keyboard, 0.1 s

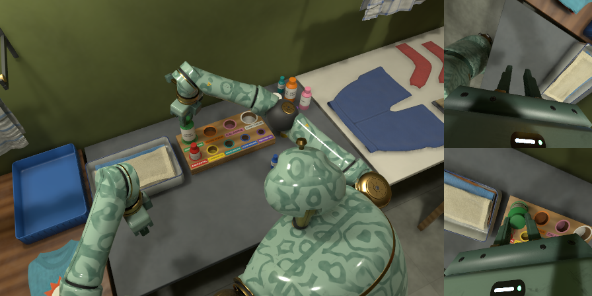R -153 824 748, -16 98 13, 55 -2 83, 29. L -235 776 347, 0 100 1, -59 -1 81, 25. Base. Camera 967, -3 80 60, 100 4 0

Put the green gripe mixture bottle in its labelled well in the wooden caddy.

R> f1 x5
